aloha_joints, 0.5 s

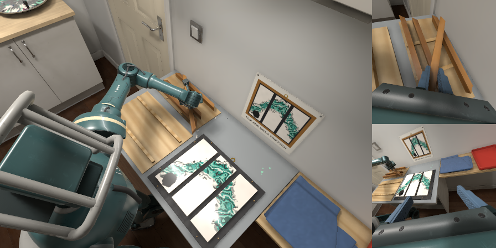R joints -25 53 64 126 -63 84 -25, 323 -359 306, 57 67 -48, 71 -69 -12, 110. L joints 65 76 -79 106 -136 99 119, 403 536 107, 2 66 -75, 100 -2 0, 19. Torso joints 366. Base. Camera 284 -185 958, 8 55 -83, 99 -15 -1
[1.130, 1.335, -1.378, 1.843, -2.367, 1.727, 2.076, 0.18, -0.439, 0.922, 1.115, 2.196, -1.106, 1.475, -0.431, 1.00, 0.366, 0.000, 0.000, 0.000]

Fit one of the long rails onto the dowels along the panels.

[1.070, 1.397, -1.410, 2.286, -2.577, 1.508, 1.784, 0.00, -0.439, 0.921, 1.115, 2.196, -1.106, 1.475, -0.431, 1.00, 0.366, 0.000, 0.000, 0.000]
